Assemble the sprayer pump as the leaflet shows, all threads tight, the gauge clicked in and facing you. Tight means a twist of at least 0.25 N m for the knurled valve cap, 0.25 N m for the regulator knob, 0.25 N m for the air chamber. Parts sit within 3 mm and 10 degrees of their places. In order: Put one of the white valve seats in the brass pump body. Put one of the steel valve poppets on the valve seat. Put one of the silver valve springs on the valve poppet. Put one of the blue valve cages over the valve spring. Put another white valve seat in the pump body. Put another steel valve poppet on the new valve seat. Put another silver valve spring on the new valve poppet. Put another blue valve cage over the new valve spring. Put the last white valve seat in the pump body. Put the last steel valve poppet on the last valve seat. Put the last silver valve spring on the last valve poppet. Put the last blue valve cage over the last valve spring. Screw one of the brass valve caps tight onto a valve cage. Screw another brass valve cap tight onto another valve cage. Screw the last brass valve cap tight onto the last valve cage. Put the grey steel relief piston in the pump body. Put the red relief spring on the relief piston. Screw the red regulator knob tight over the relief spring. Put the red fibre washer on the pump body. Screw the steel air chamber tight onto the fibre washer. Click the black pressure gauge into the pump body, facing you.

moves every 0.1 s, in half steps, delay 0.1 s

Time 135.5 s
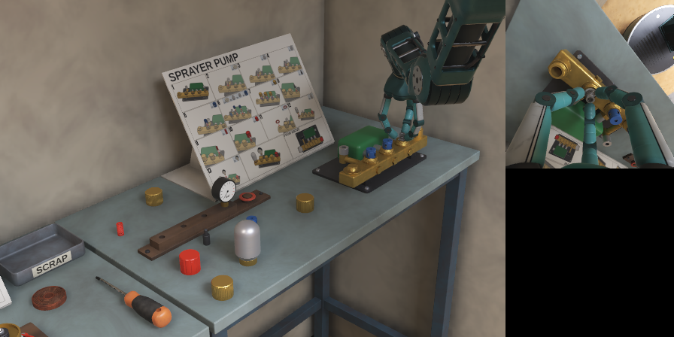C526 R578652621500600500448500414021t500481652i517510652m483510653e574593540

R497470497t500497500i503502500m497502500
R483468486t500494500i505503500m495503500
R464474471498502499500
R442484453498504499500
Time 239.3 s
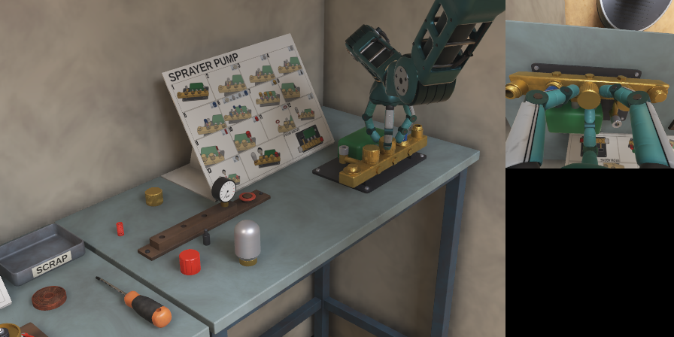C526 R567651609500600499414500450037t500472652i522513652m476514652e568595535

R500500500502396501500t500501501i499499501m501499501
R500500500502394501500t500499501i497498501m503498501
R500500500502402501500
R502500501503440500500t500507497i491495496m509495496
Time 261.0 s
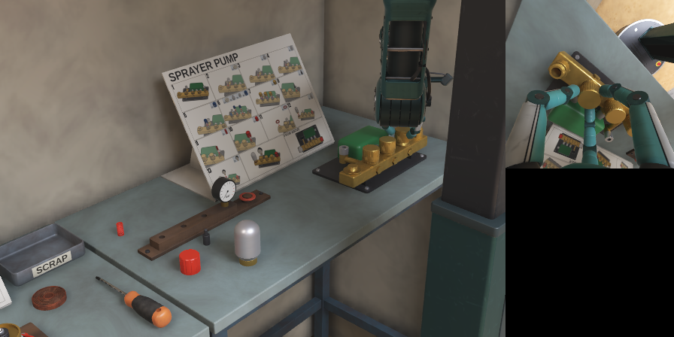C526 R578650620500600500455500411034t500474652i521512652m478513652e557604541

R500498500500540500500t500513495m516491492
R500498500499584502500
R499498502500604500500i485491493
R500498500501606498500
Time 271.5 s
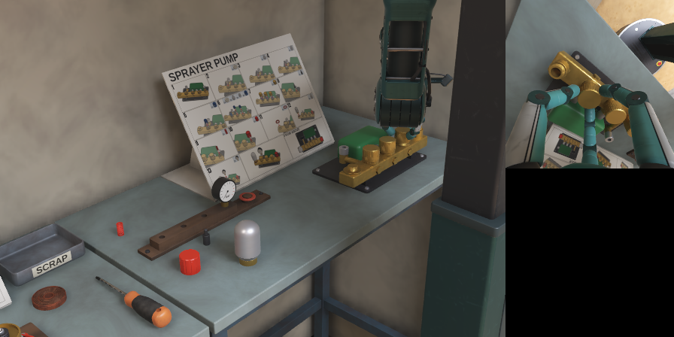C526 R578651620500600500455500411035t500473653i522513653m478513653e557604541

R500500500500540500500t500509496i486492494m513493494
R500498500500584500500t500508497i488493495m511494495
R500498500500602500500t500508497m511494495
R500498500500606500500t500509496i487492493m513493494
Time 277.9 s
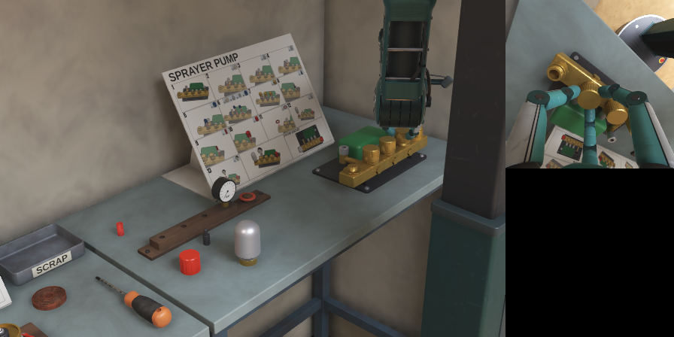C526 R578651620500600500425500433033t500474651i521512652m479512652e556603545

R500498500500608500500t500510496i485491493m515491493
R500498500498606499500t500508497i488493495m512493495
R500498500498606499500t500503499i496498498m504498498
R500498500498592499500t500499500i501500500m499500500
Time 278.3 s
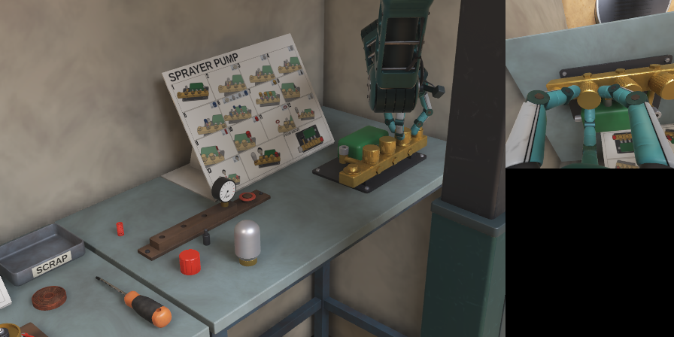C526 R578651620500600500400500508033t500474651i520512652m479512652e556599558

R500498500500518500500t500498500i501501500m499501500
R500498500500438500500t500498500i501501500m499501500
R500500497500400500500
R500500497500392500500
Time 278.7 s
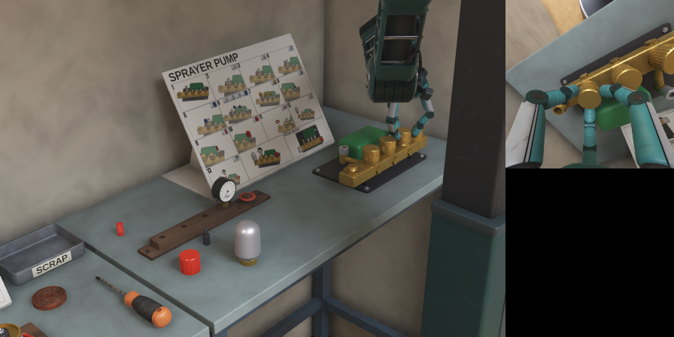C526 R578651621500600500400500503037t500472652i523513652m477513652e555600554

R500500500500392500500t500501500
R502500501500394500500t500501501i498499501m502499501
R500500500502394501500t500503501m503498501
R500500500502402501500t500499500i499500500m501500500
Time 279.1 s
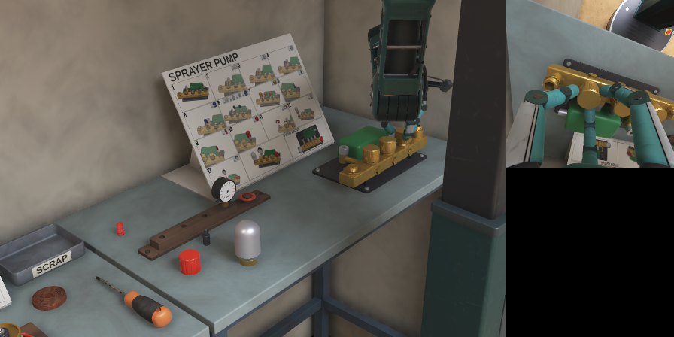C526 R578651620500600499429499430037t500472652i522513653m477513653e556604543

R502500501503440500500t500505498i493496497m507496497
R502500501503486500500t500510495i486492492m513493493
R500500500502540501500t500511496i485491492m514492493
R500500500500584500500t500507498i488493495m511494495
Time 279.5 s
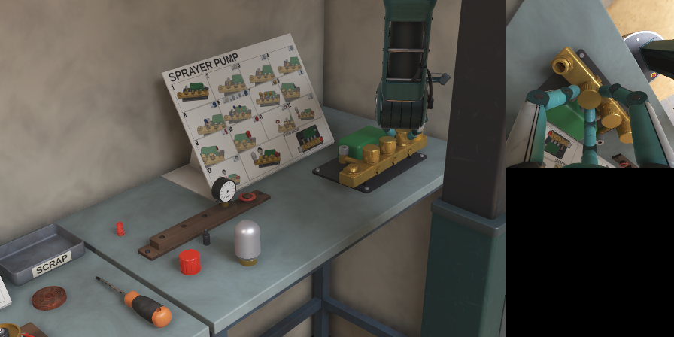C526 R578651620500600500453500412033t500474651i521512652m479512652e557604541

R500498500500604500500i489494495
R500498500500606500500t500508497i488493494m512493494
R500498500498606499500t500510496i486492493m514492493
R500498500498606499500t500512495i484491492m516491492
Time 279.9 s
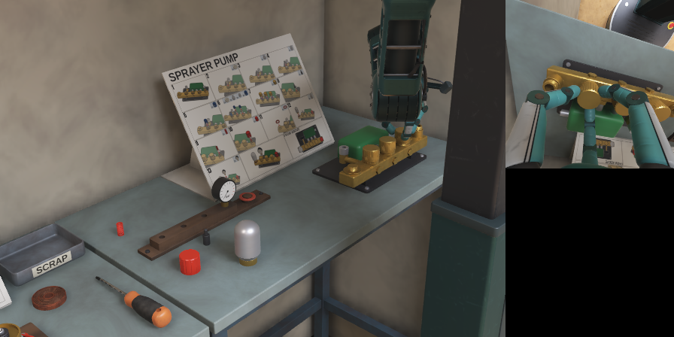C526 R578651620499600500405500468033t500474652i521512652m479512652e555601551

R500498500500606500500
R500498500500600500500
R501498498498562499500
R501498498497522500500
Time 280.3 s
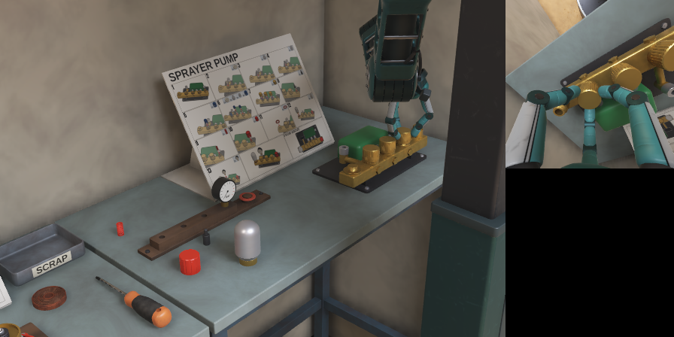C526 R578651620500600501409500541032t500475651i521512652m479512652e556596562

hold
hold
Rt500507498i490494496m510494496
R501498498500490500500t500502499i496498499m504498499
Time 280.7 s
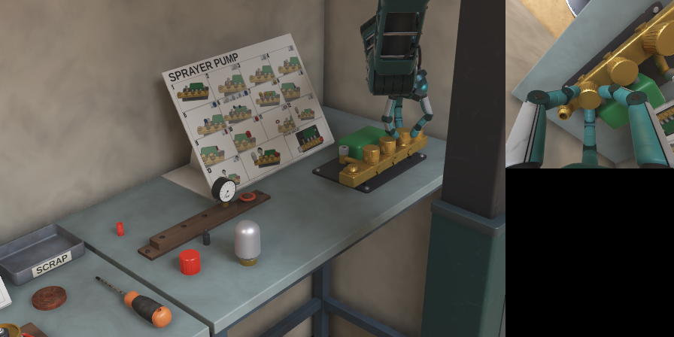C526 R578651620500600500410500544032t500475651i521512652m479512652e556596563

R501498498502454501500t500499500i501500500m499500500
R501498498502416501500t500499500
R501498498500398500500t500498500i501501500m498501500
R498500499501394498500
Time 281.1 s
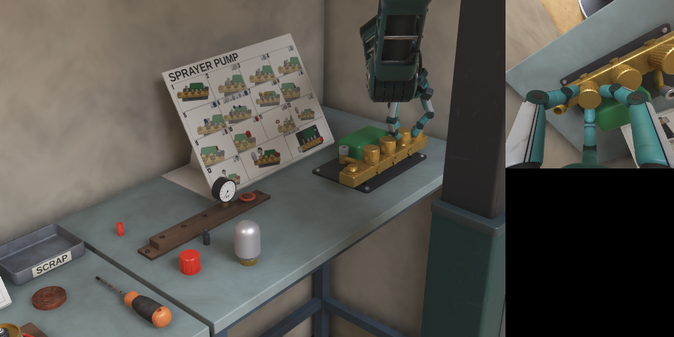C526 R578651620499600500400499503036t500473652i523513652m477513652e556600554

R498502499503394500500
R500500500502392501500t500501501i498499500m502499500
R500500500500394500500t500503501m503498500
R500500500503402500500
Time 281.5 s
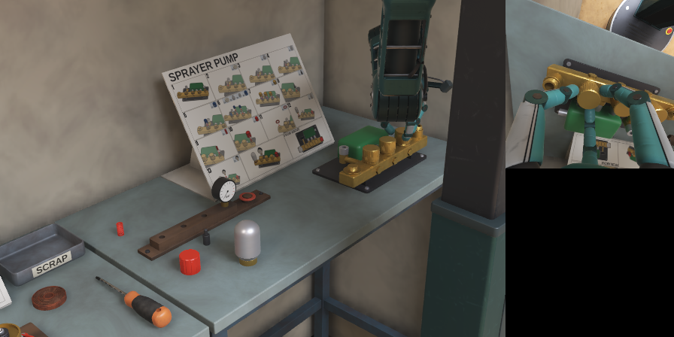C526 R578651620500600499429499430037t500472652i522513652m477513652e556604543

R502500501503440500500t500502499i497498499m502499499
R502500501502486501500t500507497i490494496m508495496
R500500500500540500500t500511495i484491492m515491493
R498500499500584500500i484491492
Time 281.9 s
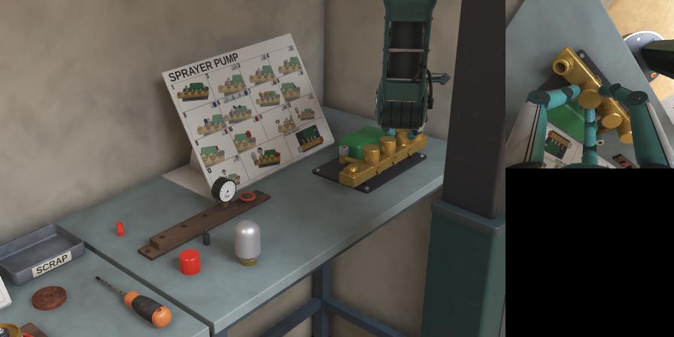C526 R578651620500600500453500412034t500474652i521512652m478513652e557604542

R500500500500602500500t500511495i484491492m516491492
R500498500500606500500t500512495i483490492m517491492
R500498500498608499500
R500498500498608499500t500509496i487493494m513493494
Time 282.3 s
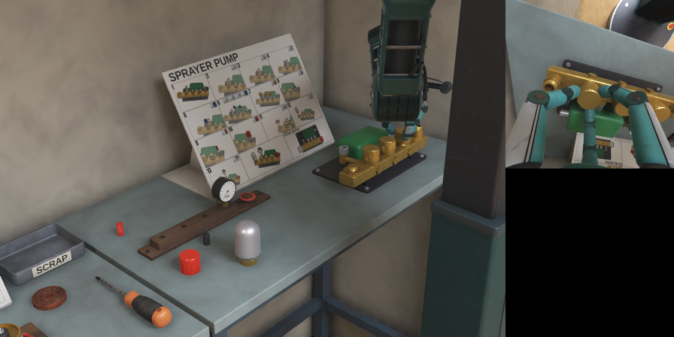C526 R578651620499600500405499468032t500474652i520512652m479512652e555601551

R500498500500606500500t500503499i496498498m504498498
R502498501500590500500t500499500i501500500m499500500
R502498501498516499500t500499500i501501500
R500498500498438499500t500498500i501501500m499501500
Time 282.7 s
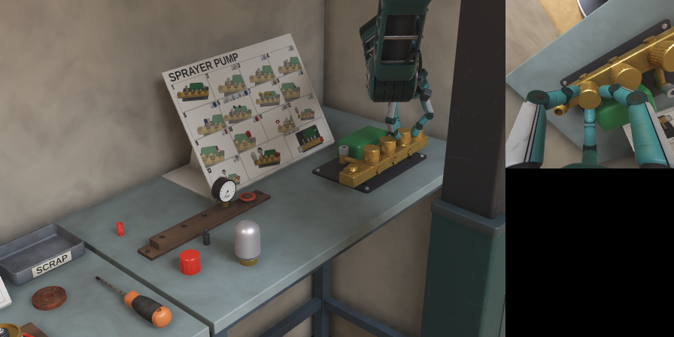C526 R578651621500600500406500534035t500473652i522513652m478513652e556598560

R500500497500402500500t500498500
R500500497500394500500m499501500
R501500498500392500500t500500499
R500500500502392501500t500501500i498499500m502499500
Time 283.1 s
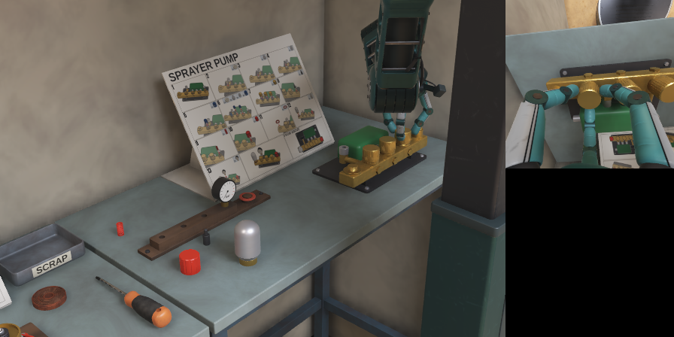C526 R578651620500600499407500464038t500471652i523513652m476514652e556602548

R500500500502394501500t500503501m503498500
R500500500502402501500t500502501
R502500501503440500500t500499501m501500500
R502500501503486500500t500504498i492496497m506496497
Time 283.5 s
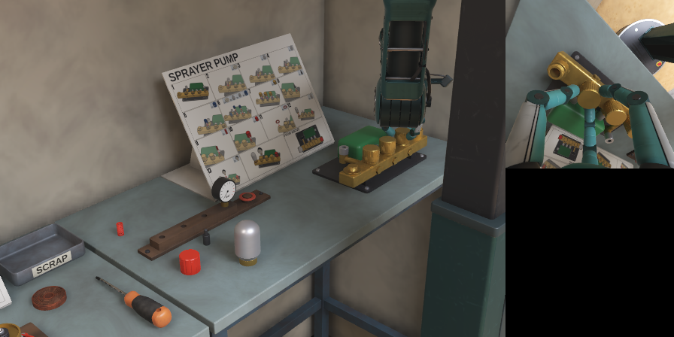C526 R578651620500600499456499410036t500473653i522513653m478513653e557604541

R500500500500542500500t500509496i486492494m513492494
R498500499499584502500t500511495i484491492m516491492
R499500502500602500500t500511495i484491492m516491492
R499500502501606498500i484491492m517490492
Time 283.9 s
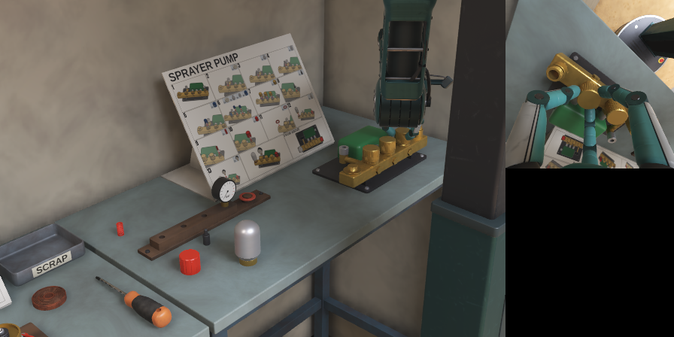C526 R578651620499600499425499434032t500474651i520512652m479512652e556603545

R500498500501606498500
R500498500500608500500t500508497i488493494m513493494
R502500501497608500500t500503499i496498498m504497498
R502498501497592500500t500499500i501500500m499500500
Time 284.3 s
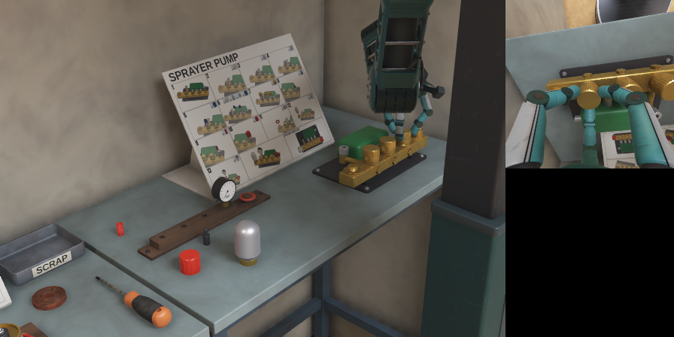C526 R578651620499600501400499508032t500474651i520512652m479512652e556599558

R502498501498516499500t500499500i501501500
R500500500500436500500t500498500i501501500m499501500
R500500497500400500500
R500498497500394500500
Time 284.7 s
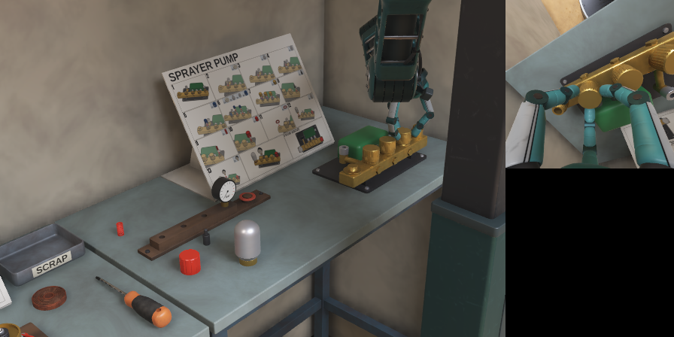C526 R578651621499600500400499503037t500472651i523513652m477513652e555600554

R501500498500394500500
R500502500502394501500t500500501i498499500m502499500
R500500500502394501500t500503501m503498500
R500500500503402500500m499500501
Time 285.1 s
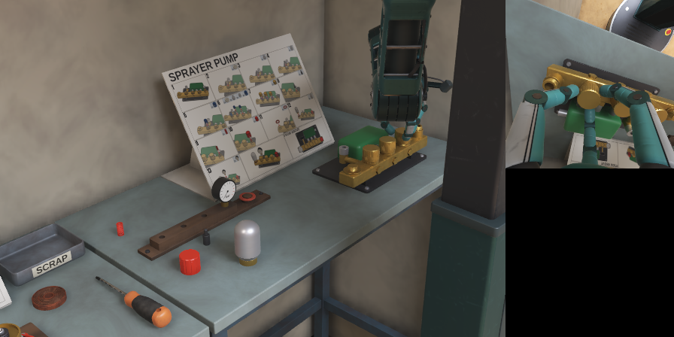C526 R578651620500600499429499430037t500472652i522513652m477513652e556604543

R502498501503440500500t500504500i501500500m498501500
R500500500502486501500t500504498i493496497m506496497
R500500500500540500500t500509496i486492494m514492494
R498502499500584500500t500513494i481489491m519489491
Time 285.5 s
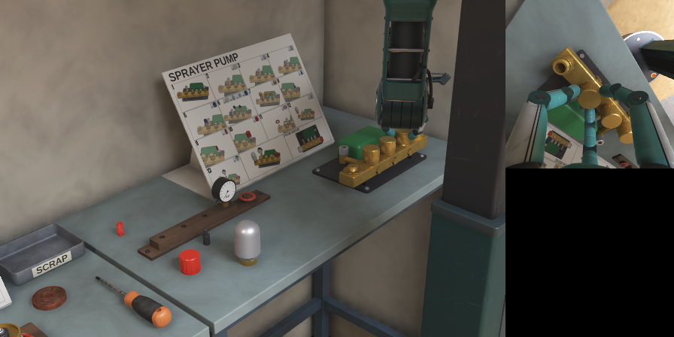C526 R578651620500600500454500411034t500474652i522512652m478513652e557604542

R498500499500604500500i483490492m517490492
R500500500500606500500
R500500500498606499500i484491492
R500498500498608499500
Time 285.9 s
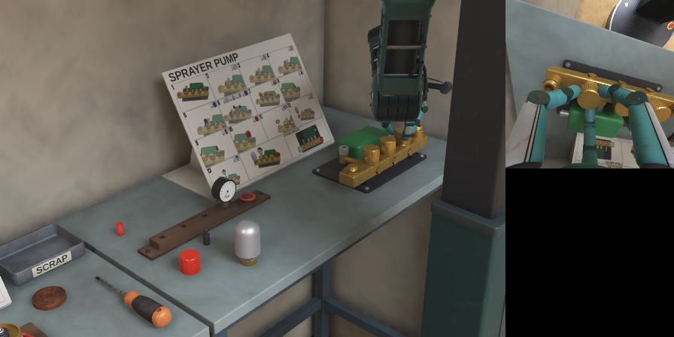C526 R578651620499600500405499468032t500475652i520512652m479512652e555601551

R500500500498606499500
R502500501500598500500
R502498501500562500500
R501498498498522499500
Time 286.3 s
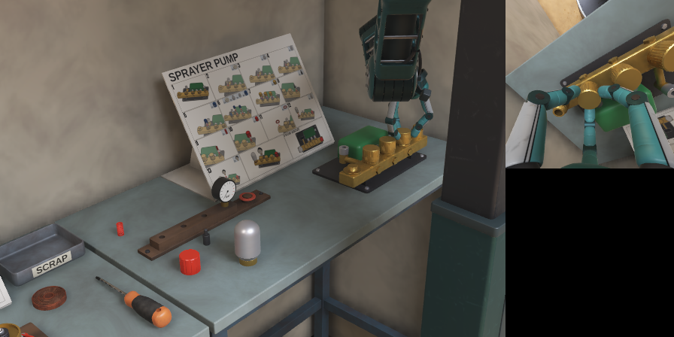C526 R578651620500600501408500540032t500475652i520512652m479512652e556596562

hold
hold
Rt500506498i492495497m508495497
R501498498500492500500t500501500i499500500m501500500
